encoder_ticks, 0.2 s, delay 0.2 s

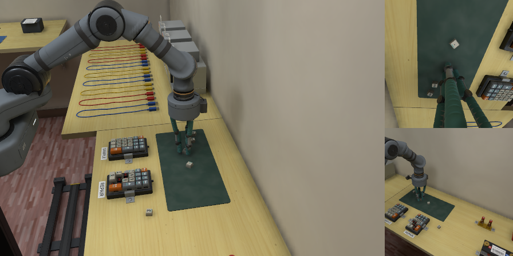R joints -42 47 52 82 -14 54 17, 615 70 19, 0 1 -100, -59 -80 -1, 20. Torso joints 775. Base. Camera 486 -831 687, 14 83 -54, 98 -17 -1
1568,2583,2637,2982,1892,2658,2241,20,775,0,0,2048

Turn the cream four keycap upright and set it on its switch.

1571,2580,2614,2988,1886,2679,2236,17,775,0,0,2048
